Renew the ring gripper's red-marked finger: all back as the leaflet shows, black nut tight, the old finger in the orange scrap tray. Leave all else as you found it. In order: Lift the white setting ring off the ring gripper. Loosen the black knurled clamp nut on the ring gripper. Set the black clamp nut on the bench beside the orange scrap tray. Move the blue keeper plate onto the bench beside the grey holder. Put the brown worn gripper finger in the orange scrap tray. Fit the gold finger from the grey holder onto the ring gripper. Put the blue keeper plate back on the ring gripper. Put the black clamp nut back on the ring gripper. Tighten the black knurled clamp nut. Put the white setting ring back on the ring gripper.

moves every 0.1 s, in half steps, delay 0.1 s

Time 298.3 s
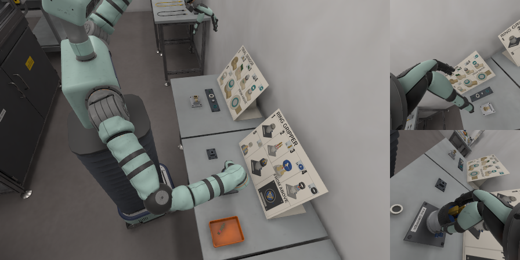C551 R540712356500600502531499595050t513508605i518570605m503572605e472650302 L512603468500600500408500461081t513510603i518411604m503410605e436567510

R498498500500600502500
R496498501502598502500e468510485
R496498501502596500500e459558506
R498496500500598500500
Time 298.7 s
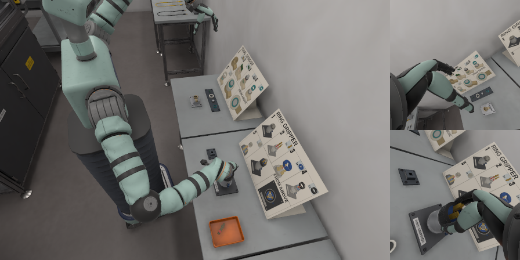C551 R541712357499600502588500548050t513508605i518570605m503572605e465652299 L513603468500600500408500461081t513510603i518411604m503410605e436567510

R498496500500600500500
R498496500500594500500
R498496500498582500500t499517498
R498496500498574502500
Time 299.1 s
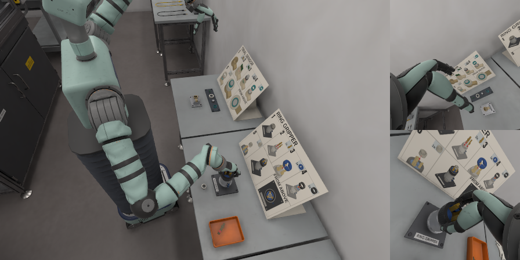C551 R541712356500600503598500481050t514508605i518570605m504571605e462668309 L512603468500600500408500461081t513510603i518411604m503410605e436567510

R496496499498568502500
R496496499498562502500
R496496497498556502500
R494494497500552502500
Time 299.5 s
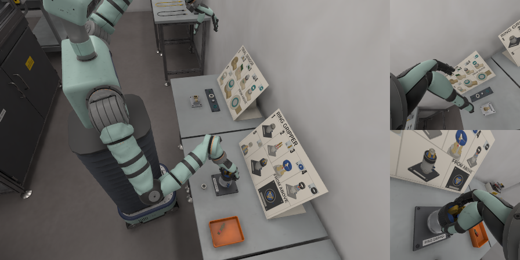C551 R542712356501600503579501438051t510507605i519569605m504571605e464679324 L513603468500600500408500461081t513510603i518411604m503410605e436567510

R494494497500550502500t504519498
R494496497498544502500
R494494499498538502500t508519498
R494494499500526502500
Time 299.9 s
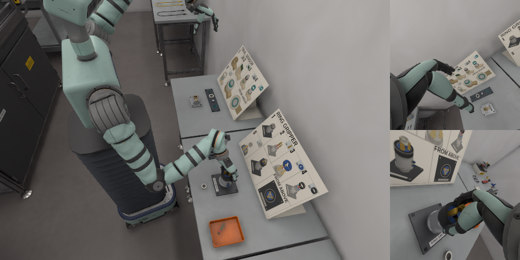C551 R542712356501600503554502416050t508507604i521569605m504571606e465685338 L513603468500600500408500461081t513510603i518411604m503410605e436567510

hold
Rt511519498i496487498m500491498
hold
Rt509516499i498489499m500494499
